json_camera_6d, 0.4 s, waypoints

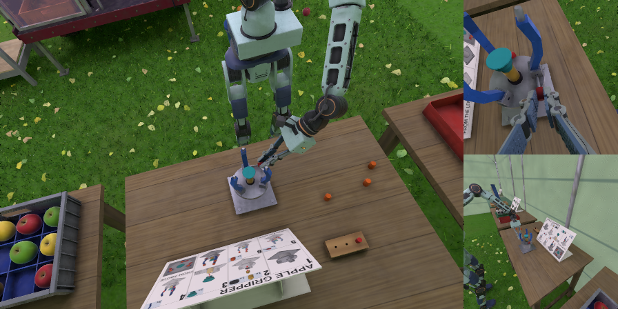R 113 23 852, -56 54 63, -23 -83 50, 13. Base. Camera 1725, -12 -49 -86
{"arm": {"position": [0.113, 0.023, 0.852], "rotation": [-0.798, -0.136, -0.587, -0.230, -0.832, 0.505], "gripper": 0.013}, "base": [0.000, 0.000, 0.000]}

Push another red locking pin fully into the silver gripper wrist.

{"arm": {"position": [0.093, 0.027, 0.852], "rotation": [-0.798, -0.137, -0.588, -0.230, -0.832, 0.505], "gripper": 0.000}, "base": [0.000, 0.000, 0.000]}
